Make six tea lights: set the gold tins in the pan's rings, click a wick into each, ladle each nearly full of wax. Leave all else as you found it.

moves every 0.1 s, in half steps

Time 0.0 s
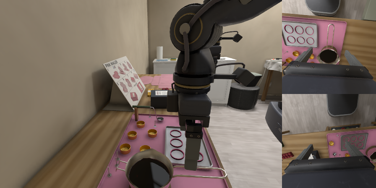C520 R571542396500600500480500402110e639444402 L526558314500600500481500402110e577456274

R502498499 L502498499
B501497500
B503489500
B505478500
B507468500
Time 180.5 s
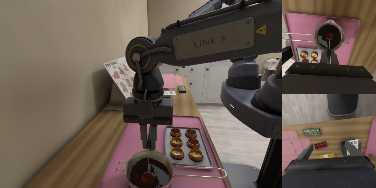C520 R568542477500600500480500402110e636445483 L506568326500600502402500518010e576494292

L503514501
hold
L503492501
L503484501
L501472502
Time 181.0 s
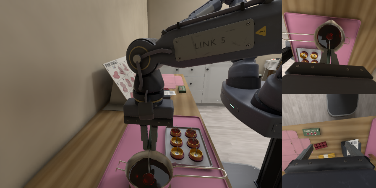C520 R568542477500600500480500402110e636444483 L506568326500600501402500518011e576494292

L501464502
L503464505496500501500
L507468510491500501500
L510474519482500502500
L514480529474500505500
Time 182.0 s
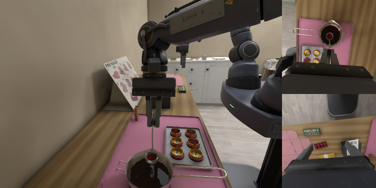C520 R568542477500600500480500402110e636445483 L509557334495596473402500518011e572483303

L504498502
L503498501
hold
hold
hold
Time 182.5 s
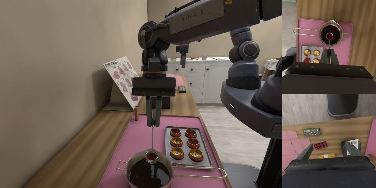C520 R568542477500600500480500402110e636445483 L509557334495596473402500518011e572483303

hold
hold
hold
hold
L507498507
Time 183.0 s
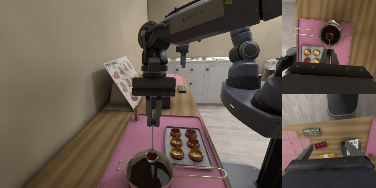C520 R568542477500600500480500402110e636445483 L509557334495596473402500518011e572483303

L513498516
L521498529
L530498542
L540500557503500501500e492496510
L547502567e487500513
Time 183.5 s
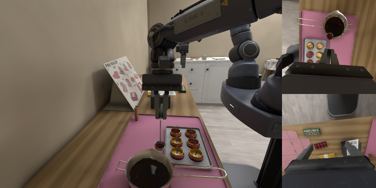C520 R568542477500600500480500402110e636444483 L517558346495596474402500518011e571481305

L549508571502500499500
L548512574503500498500
L547514572
L549514571e472508530
L548514569503500501500e470512531
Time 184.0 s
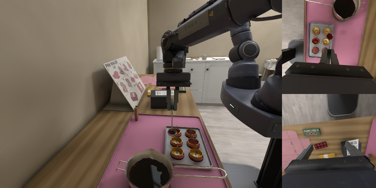C520 R568542477500600500480500402110e636444483 L530561366495597475402500518011e565481312

L541514562504500499500
L528518539511500498500
L517520518517500496500
L506516498521500496500
L501512487526500495500
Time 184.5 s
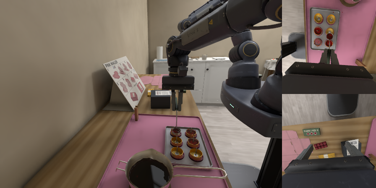C520 R568542477500600500480500402110e636444483 L535566373498599486402500518011e564484311

L498500482532500494500
L497490478536500493500e547524429
L496486476536500493500e549530429
L497488478534500494500e546534439
L497490478533500492500
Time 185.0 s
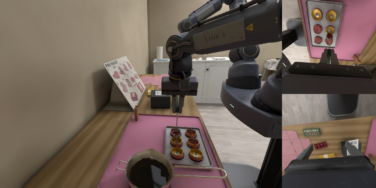C520 R568542477500600500480500402110e636444483 L533564366504598522402500518011e576491294

L496492476535500491500
L497494473536500493500
L497494473536500493500
L498496475536500493500
L497498473534500494500
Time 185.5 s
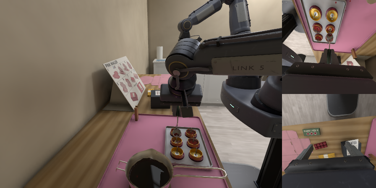C520 R568542477500600500480500402110e636444483 L532563359510584553402500518011e587505281

L497500473534500494500e532570472
L496502476534500494500e526574478
L498504482527500494500e514558488
L498502487520500494500
L500500493511500498500
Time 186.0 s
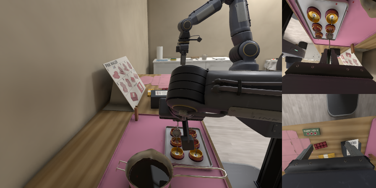C520 R568542477500600500480500402110e636444483 L531564353514567573402500518011e593521276

hold
hold
hold
L503500501
hold
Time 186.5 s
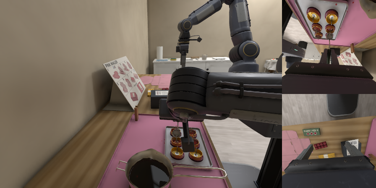C520 R568542477500600500480500402110e636444483 L531564353513567573402500518011e594522276

hold
hold
hold
hold
hold
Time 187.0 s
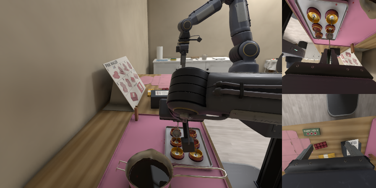C520 R568542477500600500480500402110e636444483 L531564353513567573402500518011e594522276

L504492509489500502500
L505484518479500504500
L506478524470500505500
L506476524466500506500
L503468519468500506500
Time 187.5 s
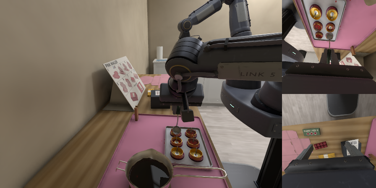C520 R568542477500600500480500402110e636444483 L532560358511581558402500518011e590508279

L497460507474500505500
L480464480474500505500e485454522
L462470453471500507500
L451478439471500507500
L449486433470500505500
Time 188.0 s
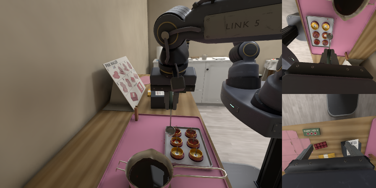C520 R568542477500600500480500402110e636444483 L523552348506595532402500518011e585494286

L448494431473500506500
L447496430473500506500e479490519
L449502426477500505500e478502514
L449510426482500505500e478512510
L460528443486500504500e480516506
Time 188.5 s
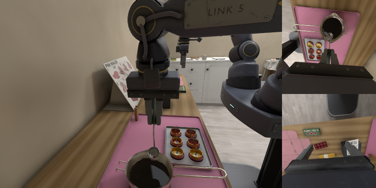C520 R568542477500600500480500402110e636444483 L510552330503599513402500518011e580492290

L473548463488500503500e482518505
L488562486488500503500e485520503
L499566498489500502500e486526500
L503550505492500503500
L503534505494500502500
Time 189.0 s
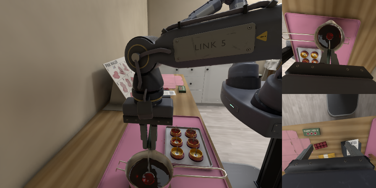C520 R568542477500600500480500402110e636444483 L506568325500600502402500518011e576498291

L502518503
hold
L503492501
L503482501
L503472501
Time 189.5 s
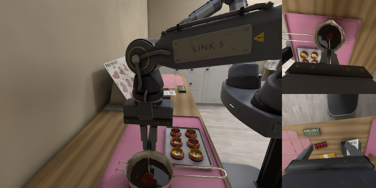C520 R568542477500600500480500402110e636444483 L506568326501600501402500518011e575498291

L501464502
L503462505497500502500
L505466508492500503500
L510474519483500504500e492478517
L514482529474500505500e484476527
